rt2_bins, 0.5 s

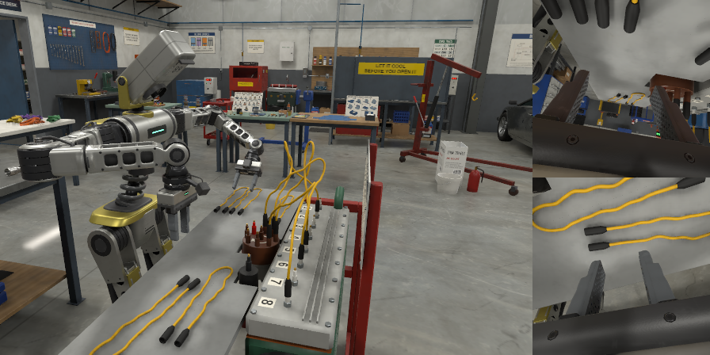R 381 -361 197, 0 0 -100, -6 -100 0, 39. L 327 284 113, -5 -73 -68, 100 -7 0, 68. Base. Camera 830 -1159 610, -26 92 -28, 96 27 2

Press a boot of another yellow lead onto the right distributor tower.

0 128 128 128 128 128 128 165 127 125 104 120 129 140 97 128 128 128
